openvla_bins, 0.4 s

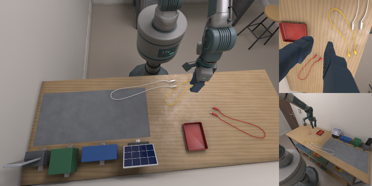R 253 -44 673, 2 50 87, 17 -86 49, 26. Base. Camera 852, 4 -40 -91

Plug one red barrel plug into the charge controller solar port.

155 136 144 120 101 78 74 128 128 128
